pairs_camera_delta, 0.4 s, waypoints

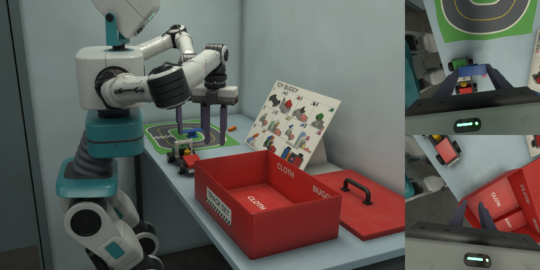R 38 16 1295, 1 95 30, 95 9 -29, 36. L -41 -21 1629, 2 95 30, 93 -13 35, 83. Base. Camera 1375, -1 -95 -30

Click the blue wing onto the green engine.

R: position x=+0 y=+0 z=+0 | L: position x=-45 y=+18 z=-11 rotation rx=-0.2 ry=-0.1 rz=+0.5 grip=-10 | base forward=+0 left=+0 turn_left=+0.0
